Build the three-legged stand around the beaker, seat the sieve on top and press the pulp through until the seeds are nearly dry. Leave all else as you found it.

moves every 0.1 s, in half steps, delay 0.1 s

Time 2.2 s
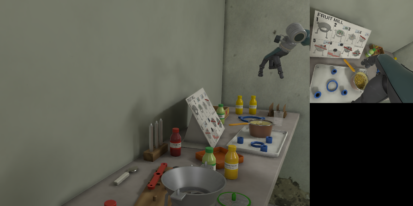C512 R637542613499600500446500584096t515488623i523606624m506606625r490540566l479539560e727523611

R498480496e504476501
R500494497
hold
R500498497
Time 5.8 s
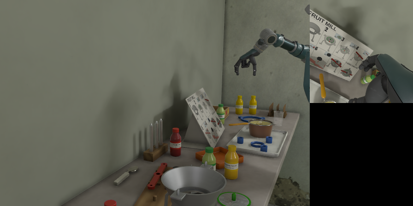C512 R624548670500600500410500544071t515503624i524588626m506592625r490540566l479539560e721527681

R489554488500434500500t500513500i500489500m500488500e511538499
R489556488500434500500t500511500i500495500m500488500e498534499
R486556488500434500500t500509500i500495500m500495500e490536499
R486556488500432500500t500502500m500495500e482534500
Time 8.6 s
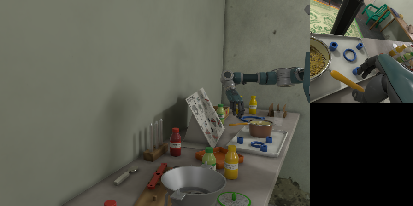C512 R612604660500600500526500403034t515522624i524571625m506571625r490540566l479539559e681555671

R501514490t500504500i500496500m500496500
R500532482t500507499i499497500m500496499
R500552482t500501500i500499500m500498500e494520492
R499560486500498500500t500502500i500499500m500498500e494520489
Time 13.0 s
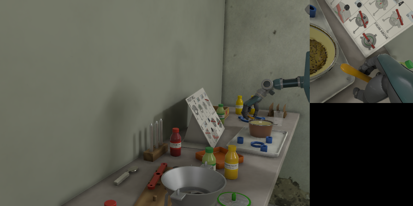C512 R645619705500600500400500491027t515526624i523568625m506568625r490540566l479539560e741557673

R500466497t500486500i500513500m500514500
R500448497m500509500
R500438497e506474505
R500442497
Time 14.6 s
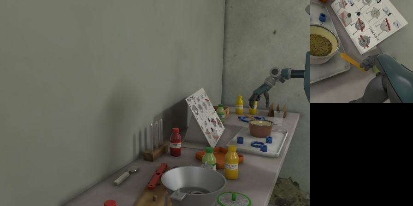C512 R666603714500600500402500480084t515497624i523596625m506596625r490540566l479539560e753548669

R606496546501484498500
R600494544501484498500
R592496537500484500500
R573498529500488500500
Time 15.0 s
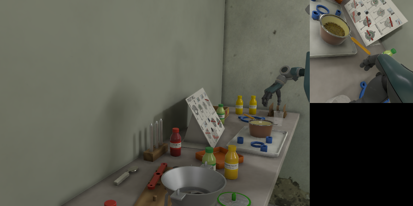C512 R686602723500600500405500470084t515497624i524596625m506596625r490540566l479539560e756546668

R550498519501492498500
R525498508
hold
hold
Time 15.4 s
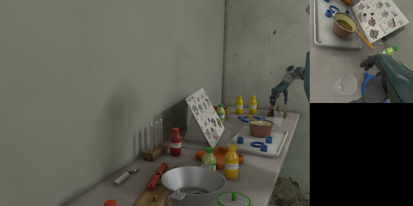C512 R698602728500600500407500464084t515497624i523596625m506596625r490540566l479539560e757546668

hold
R495510496
R491526492
R488542490
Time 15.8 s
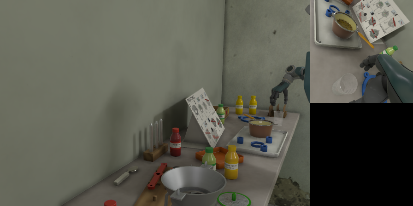C512 R698604728500600500407500464084t515497624i523596625m506596625r490540566l479539560e756547668

R486552488
R491556492
R495554496
R498542496500500500500
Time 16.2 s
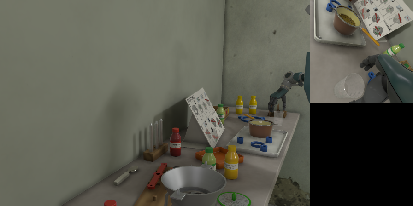C512 R695616727500600500407500464084t515497624i523596625m506596625r490540566l479539560e754552668

R500530494e488508505
R500514497
hold
R500498497
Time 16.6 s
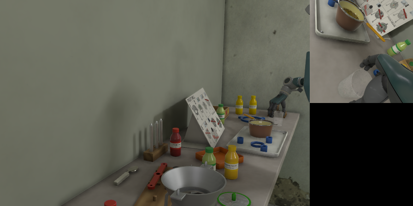C512 R695622727500600500407500464084t515497624i523596625m506596625r490540566l479539560e752552669

hold
hold
hold
Rt500508500i500493500m500494500
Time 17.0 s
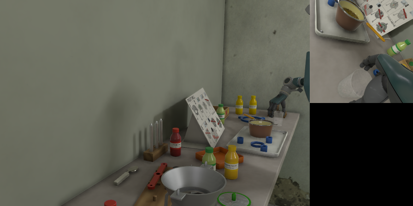C512 R695621727500600500407500464084t515497624i524596625m506596625r490540566l479539560e753552669

Rt500513500i500488500m500489500
Rt500514500i500487500m500488500
Rt500513500i500487500m500488500
Rt500511500i500489500m500488500
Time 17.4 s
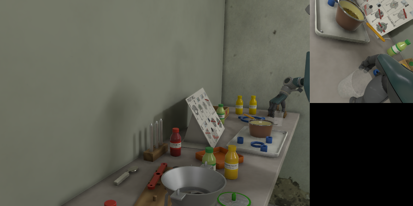C512 R695621727500600500407500464063t515508624i523585625m506586625r490540566l479539560e753552669

Rt501503500i500499500m500499500l500500499
Rt501506500i500498500m500501500r500500497l500500497
hold
Rt501507500i500495500m500498500r500500497l501500497
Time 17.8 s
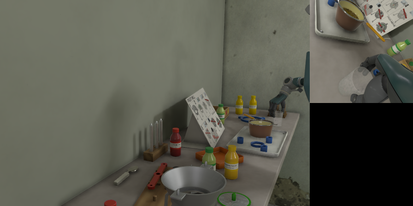C512 R695621727500600500407500464052t515514624i524581625m506580625r490540564l479539558e753552669

Rm500497499r500500497l501501498
Rt501507499i499494499l501501498
Rr500500497l500500498
Rr500500497l500500498
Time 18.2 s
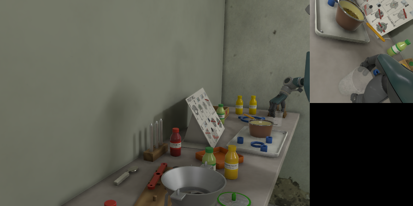C512 R695621727500600500407500464051t515514624i524580625m506579625r490540561l479540555e753552669

R498488496
R498470496
R500442497r499501499l500501499
R501416496
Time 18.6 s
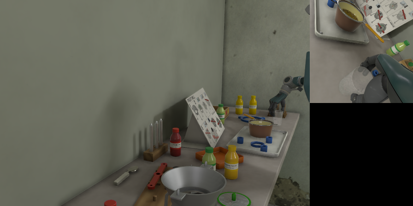C512 R695619727500600500407500464051t515514624i524580625m506579625r491540559l479540553e753551669

R501396496
R500386494m500499500r500502499
R487396478500498500500
R468416451500494500500
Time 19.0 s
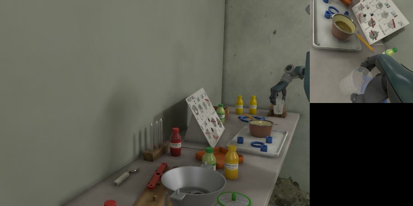C512 R695598727500600500407500464051t515514624i524580625m506579625r490541558l478541552e757545668

R452446424498490499500
R442476408498490499500e520484489
R437496401499488502500
R436500400499488502500
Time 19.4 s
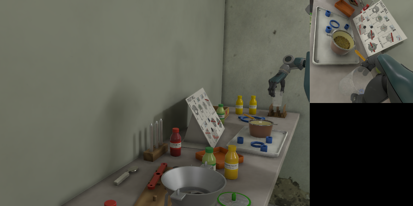C512 R684586710501600501410501457051t515514624i524580625m506579625r490543557l478541552e762540665

R436500400499488502500
R436500400499488502500
R437500398500488500500
R437498398500488500500
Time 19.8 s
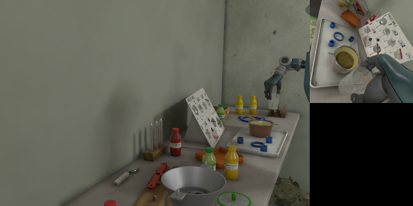C512 R670586689500600501414500449051t515514624i524580625m506579625r490543557l478541552e761542666

R436498400499488502500
R436500400499488502500
R437500401498488499500e454512523
R437498401500488500500t500508499
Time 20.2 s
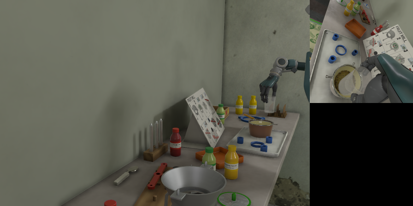C512 R656586667500600500419500441051t515514624i524580625m506579625r490543557l478541552e752545671

R436498400500486500500
R437500398499486502500
R437500401499488502500
R439502400500488500500
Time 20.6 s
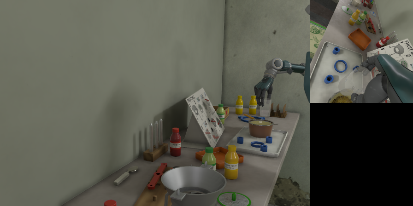C512 R644586649500600500424500435051t514514624i524581625m506579625r490543557l478541552e740549675

R442520408500488500500
R452550424500492500500e433532501
R471578448500494500500e464538493
R488594477e493544486
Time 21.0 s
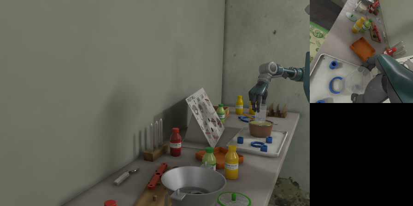C512 R631591630501600500430501429051t514514624i524581625m506579625r490543557l478541552e721555677

R498588493e512542486
R501566498e512528489
R500540497
R500516497
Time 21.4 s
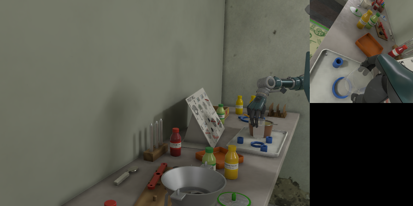C512 R630610627501600500431500428051t514514624i524581625m506579625r490543557l478541552e721564674

hold
hold
R497512495
R495526490
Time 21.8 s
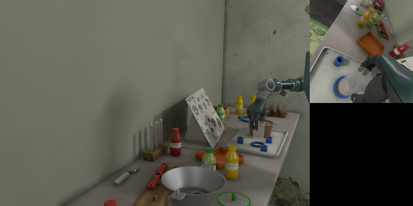C512 R630611627500600500431500428051t514514624i524581625m506579625r490543557l478541552e721564674

R497530492
R498524496
R500522497
R500520497
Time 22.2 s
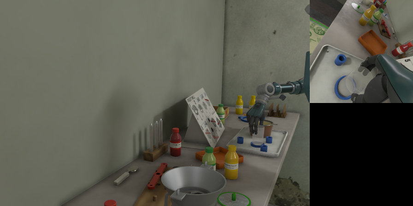C512 R629617626501600500431500428051t514514624i524581625m506579625r490543557l478541552e720567673

R500512497
hold
hold
R500500497t501504500i500497500m500499500
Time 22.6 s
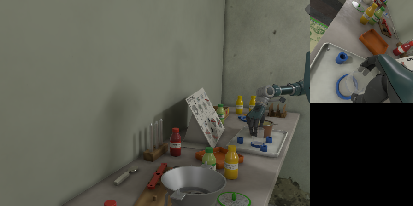C512 R629619626500600500431500428051t514514624i524580625m506579625r490543557l478541552e720568673

R500498497t500501500i500500501m500499500
Rt500499500i500501500m500501500
R501494496t500498500i500502500m500502500
R501476496t500498500i500502499m500503500
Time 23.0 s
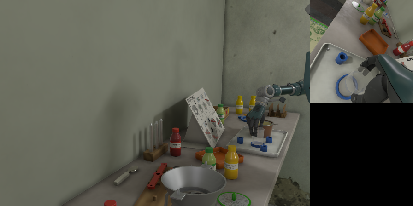C512 R629619626500600500431500428053t514513624i524581625m506580625r490543557l478541552e720568673

R500456497t500497500i500503500m500503500
R498434499t500492500i500508500m500508500r500500502l500499502
R498418499t501490500i500509500m500510500l501498503
R498426499r500497504l500499505
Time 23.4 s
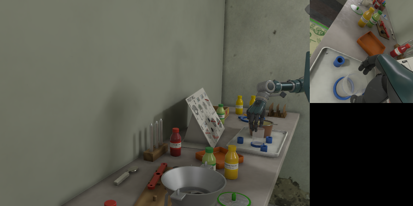C512 R629608626500600500431500428065t514507624i524588625m506586625r490543558l478540553e720562675

R498446496i500503500r500499503
R498472496l500500503
R500490497r500500502
Rr500500502l501500502
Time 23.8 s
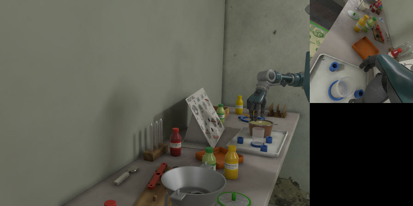C512 R629598626500600500431500428076t515501624i524593625m506592625r490541562l478539558e718559676

Rr500500502
R500500497500502500500r500500502
R492494501500510500500
R482486508500520500500e499488504
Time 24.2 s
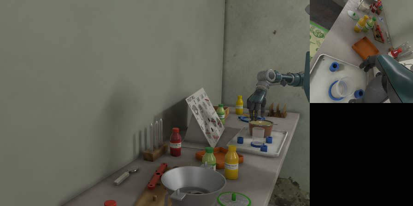C512 R629598626500600500430500428076t515501624i524593625m506592625r490541564l479539559e719559676

R470476516502534501500r500499501
R463470524502546501500
R458466527500552500500
R454464529500554500500
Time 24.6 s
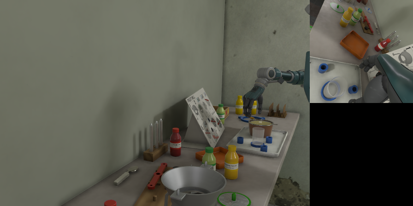C512 R622593631500600500413500451076t515501624i524593625m506592625r490540566l479539560e716556677

R455464527503554500500
R461468524503550500500
R469474518502538501500
R478482513500526500500
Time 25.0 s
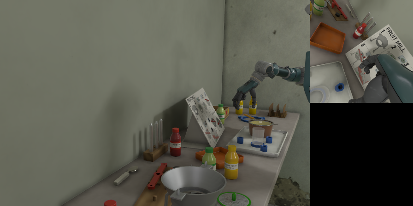C512 R613585637500600500401500487076t515501624i524593625m506592625r490540566l479539560e709554678

R488490505500514500500
hold
hold
hold
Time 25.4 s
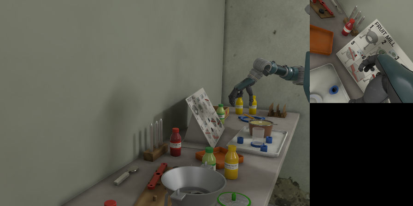C512 R611584639500600500400500496076t515501624i524593625m506592625r490540566l479539560e707553678

hold
B500501500
B499505500
B497514500
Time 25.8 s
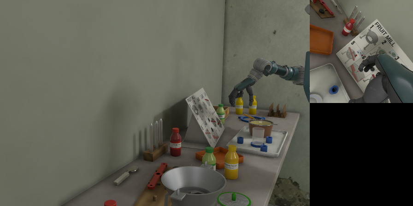C512 R611584639500600500400500496076t515501624i524593625m506592625r490540566l479539560e707553678

B495525500
B493536500
B492545500
B490552500
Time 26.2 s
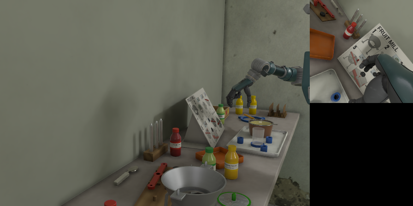C512 R603584629500600500400500496076t515501624i524593625m506592625r490540566l479539560e697553666

B489557500
B489562499
B489565499
B488566500
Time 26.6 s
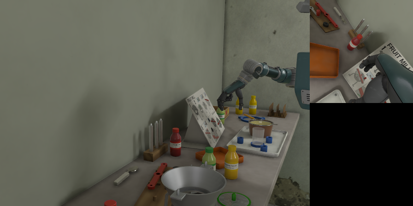C512 R589584612500600500400500496076t515501624i524593625m506592625r490540566l479539560e685553651

B487565500
B488563500
B489560499
B490555500
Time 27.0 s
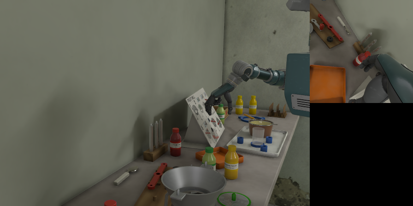C512 R570584590500600500400500496076t515501624i524593625m506592625r490540566l479539560e666553629

B491548500
B493540500
B495531499
B496521500
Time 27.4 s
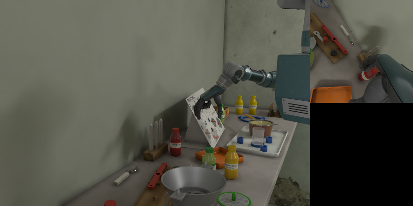C512 R554584572500600500400500496076t515501624i524593625m506592625r490540566l479539560e650553610

B498511500
hold
hold
hold
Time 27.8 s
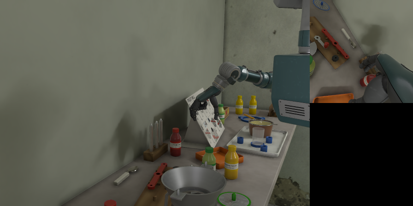C512 R552584569500600500400500496076t515501624i524593625m506592625r490540566l479539560e648553608

hold
hold
R483500507500504500500t500505500i500496500m500497500 B500500500
R469502521500508500500t500510500i500490500m500491500
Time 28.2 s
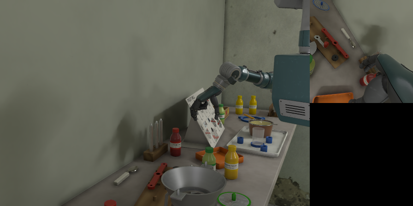C512 R552584569500600500400500496076t515501624i524593625m506592625r490540566l479539560e648554608

R449504535500514500500t500513500i500487500m500488500
R431504546500518500500t500513500i500487500m500488500
R418504556503520500500t500504500i500498500m500499500
R414504560503522500500t500512499i499494500m500495499r500500498l500500498
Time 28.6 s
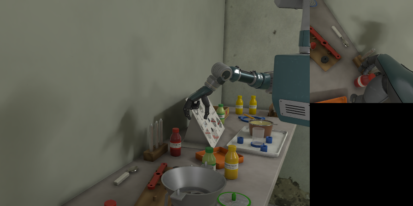C512 R542585577500600499400500506051t515514624i524579625m506580625r490540566l479539560e641554607

R412504562502524501500t500501500i500498500m500496500r500500501l500499500
R412504562502524501500t500505500i500495500m500496500r500501500e432488481
R410504562502524501500t501515497i499490498m500491498r500501498l500500498e427482477
R411502560503524503500t500501500i500499500m500499500r499500500l500501500
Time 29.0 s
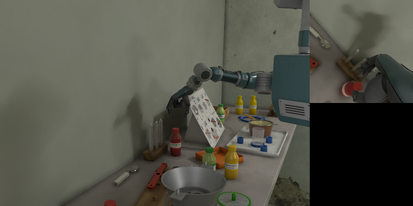C512 R523586591501600499403501523041t515520624i524575625m506576625r490540566l479539559e626552603

R416504557503524503500t500494501i500503501m500501501r500499501
R426502552502520501500t499490502r500500502
R442502540502516501500r500500501
R459500526503512503500m500501500
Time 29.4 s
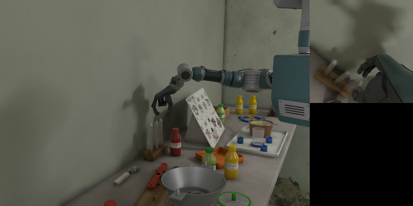C512 R505587604501600499408501538040t515520624i524575626m506575625r490540566l478539559e610549596

R481500513
hold
Rm500508501
Rm500510501
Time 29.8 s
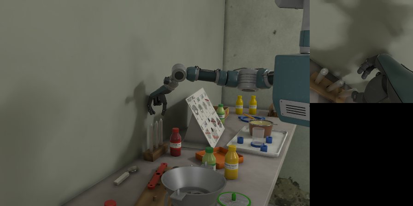C512 R500587607500600500410500543038t515518625i523575626m507568624r490540566l478540559e605548593

R496500505t500504500i500496500m500502501
R503508508t500506500i500494500m500500501
R512520513t500506500i500494500
R519540514t500504499i500497499m499500500
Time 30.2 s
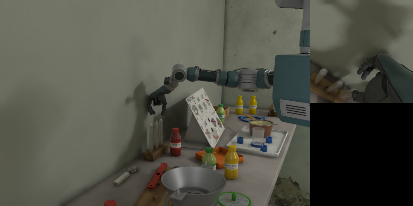C512 R501588608499600501410499543031t515522625i523570626m507567625r490540566l478540559e607549594

R522552508t500502500i500498500m499501500
R516560500t500501500i500499500
R508562497m500501500e502524494
R501552496
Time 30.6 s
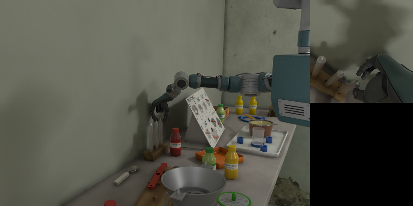C512 R504600611500600500410500543028t515525625i523568626m506568625r490540566l478540559e610555594

R500534497
R501518496
hold
R500498497
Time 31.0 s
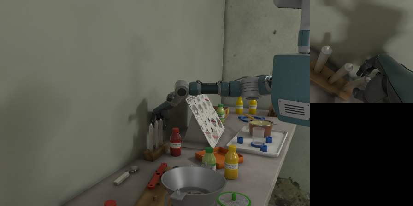C512 R504607610500600500410500543028t515525625i523568626m506568625r490540566l478540559e610557593

hold
Rt500503500i500496500m500497500
Rt500506500i500494500m500495500
Ri500494500m500495500
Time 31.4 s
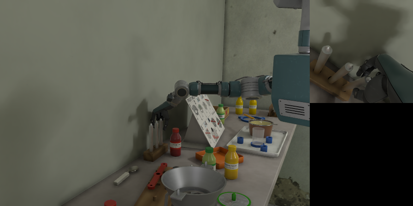C512 R504607610500600500410500543026t515526625i523567626m506567625r490540566l478540559e610557593

Rt500505500i500494500m500495500
Rt500505500i500494500m500495500
Rt500502500i500494500m500495500
Rt500500499i500499500m500495500
